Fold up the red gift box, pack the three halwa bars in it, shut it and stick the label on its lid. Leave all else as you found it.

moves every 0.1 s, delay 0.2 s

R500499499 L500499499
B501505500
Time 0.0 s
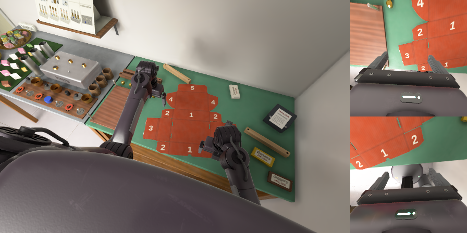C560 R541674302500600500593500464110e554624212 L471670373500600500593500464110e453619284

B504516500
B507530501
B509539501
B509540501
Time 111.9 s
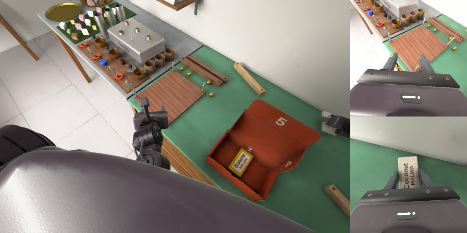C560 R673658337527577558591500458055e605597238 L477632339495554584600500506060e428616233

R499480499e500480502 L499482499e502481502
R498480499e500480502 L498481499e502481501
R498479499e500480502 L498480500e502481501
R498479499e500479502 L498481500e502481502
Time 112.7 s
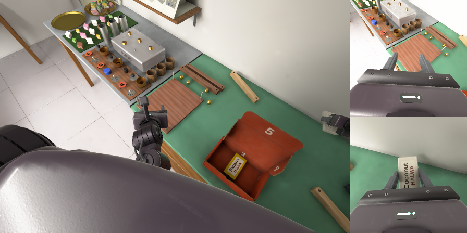C560 R674657337527577558591500458055e605597238 L477632339495555584600500506060e429616233

R499479499e500480502 L498481499e502482501
R499480499e500480502 L498481499e502482501
R498480499e500480502 L499481499e502482502
R498481499e500480502 L499482500e502481502
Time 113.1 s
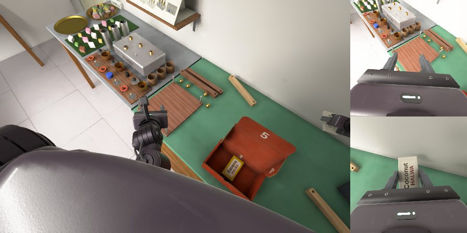C560 R674657337527577558591500458055e605597238 L477632339495554584600500506060e429616233

R498484499e499479504 L498486500e499480502
R498490499e499485504 L498492499e499486502
hold
hold
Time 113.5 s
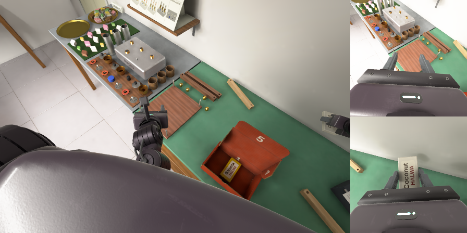C560 R673659337527577558591500458055e605598238 L477633339495555584600500507060e427616233

hold
hold
hold
R492500492500502500500
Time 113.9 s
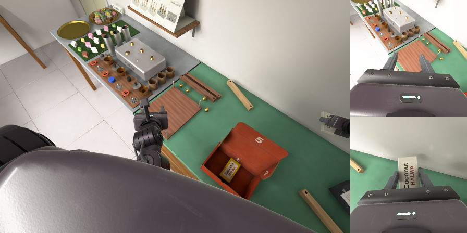C560 R673659337527577558591500458055e605598238 L477634339495555584600500506060e428617233

R485502483500504500500
R475505471499507500500
R467506462499509501500
R462508457499510501500
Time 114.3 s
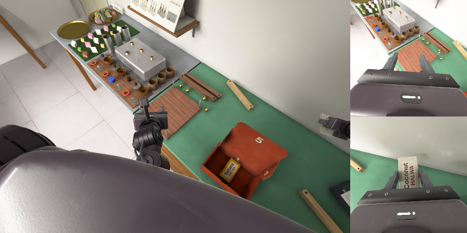C560 R669660332529577557589500454055e601604228 L477634339495555584600500506060e427617233

R462508456499510501500
R461509455499510501500
R461509455499510501500
R461510456499510501500
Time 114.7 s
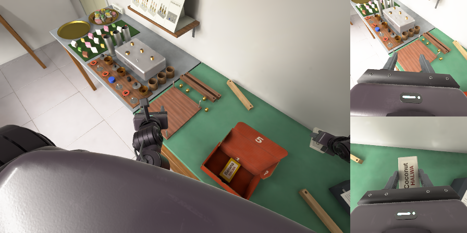C560 R654664314536579550581500441055e591612206 L477633339495554584600500506060e428617233

R461510455499511501500
R462509455499511501500
R461509455499510501500
R461510456499509501500e488481461
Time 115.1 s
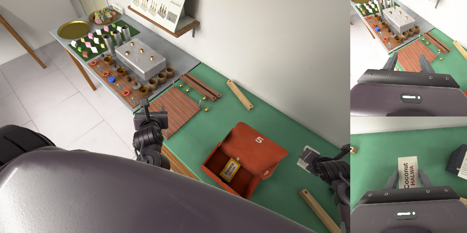C560 R637669294542580542570501429055e580611186 L477633340495554584600500506060e428617234

R460510457499509501500
R458509460499507500500
R454508463499504499500
R451507468500501499500
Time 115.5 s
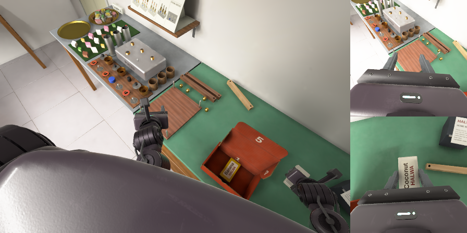C559 R620674275546581535560501420055e576602170 L478633340495554584600500506060e428617234

R450506471501498499500
R449505474501496499500
R448505477501496498500
R450504486501496498500
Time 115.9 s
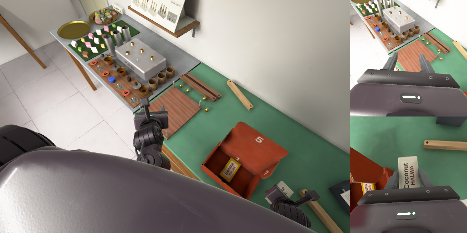C559 R599677262547581536560500420055e574594162 L478633340495554584600500506060e428617234

R454503499501496498500
R456502516501496498500e474521512
R459501531501495499500
R467499542501495499500
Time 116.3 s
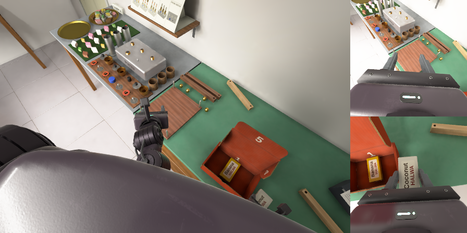C559 R578679259547579540565500424055e563599164 L478633340495554584600500506060e429617234

R477498548501495499500
R488497551501495499500
R496496551501496499500
R499496540501497499500
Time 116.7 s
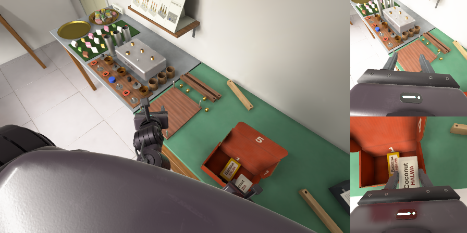C559 R565679277545578545571500430055e554612177 L478634340495554584600500506060e429617234

R500497526501497500500
R500499512
hold
hold
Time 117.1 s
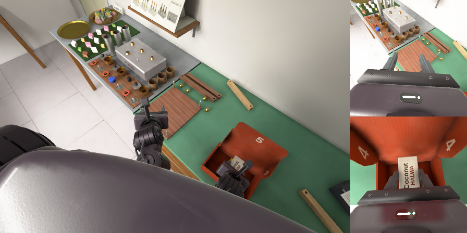C560 R565678293543577547574500433055e552617186 L478634340495555584600500506060e429617233

hold
R500499499
hold
hold
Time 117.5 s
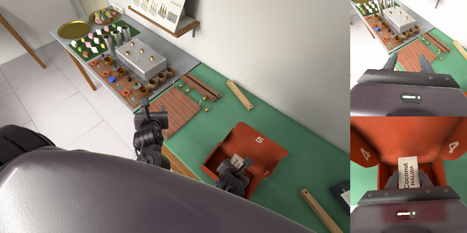C559 R565678293543577548574500433055e552617187 L478634340495554584600500506060e429617234

R501500498
hold
hold
hold
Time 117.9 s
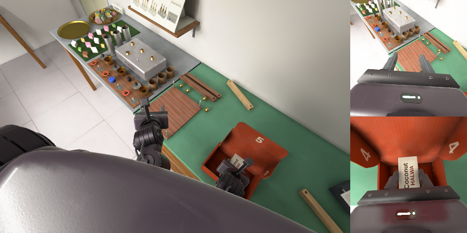C560 R565678293543577548574500433055e552617186 L478634340495554584600500506060e429617234

R500506500
R501515500
R502524500
R502530500
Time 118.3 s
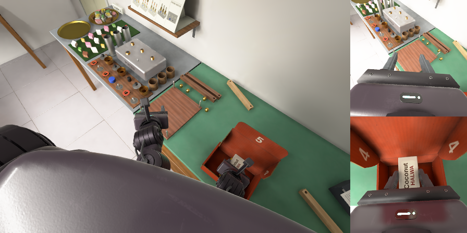C559 R565680293543577548574500433055e552617187 L478634340495555584600500506060e429617234

R501527500e503503507
R501520500
R501514499
R500511499500500500517
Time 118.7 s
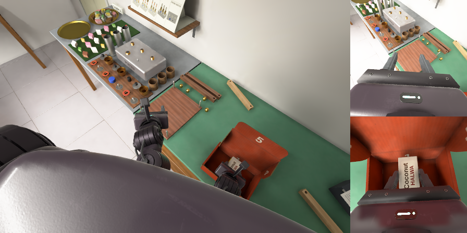C560 R566692294543577548574500433055e553618189 L478634340495555584600500506060e429617234

hold
R500501500
hold
R500500499
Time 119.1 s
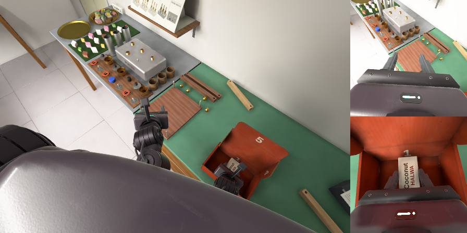C559 R566696294543577548574500433069e552619190 L478634340495554584600500506060e429617234

hold
hold
R499492498
R499483498
R498474498
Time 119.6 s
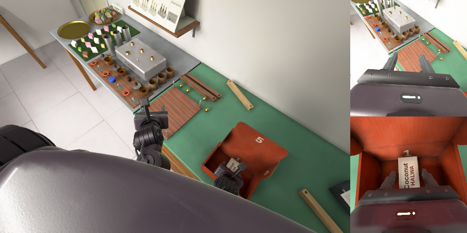C560 R566696294543577547574500433072e552618190 L478634340495554584600500506060e429617234

R498468497500500500488
R498470497
R498478498
R499488499
